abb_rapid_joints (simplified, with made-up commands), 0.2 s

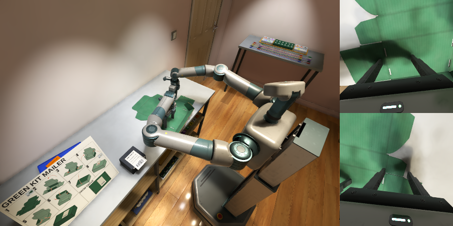R joints 97 6 -112 50 -68 79 -161, 762 -53 886, -4 4 -100, 35 -93 -5, 80. L joints 88 33 -91 100 -91 88 -98, 609 152 875, -2 -1 -100, 27 -96 0, 104. Torso joints 645. Base. Camera 52 751 1845, 47 -50 -73, -71 -71 4
T_ROB_R: MoveAbsJ [97.1,6.4,-111.5,50.5,-68.0,79.2,-160.6], v10, fine, tool0;
T_ROB_R: g_MoveTo 80.0;
T_ROB_L: MoveAbsJ [88.3,33.4,-91.3,99.7,-90.9,88.1,-98.1], v10, fine, tool0;
T_ROB_L: g_MoveTo 103.5;
Set_torso [644.9];
Set_base [0.0,0.0,0.0];

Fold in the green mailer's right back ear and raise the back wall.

T_ROB_R: MoveAbsJ [96.6,5.8,-111.7,49.4,-68.4,78.9,-160.9], v30, fine, tool0;
T_ROB_L: MoveAbsJ [87.2,33.6,-91.7,99.2,-91.0,87.4,-99.8], v40, fine, tool0;
T_ROB_L: g_MoveTo 103.8;
Set_torso [644.0];
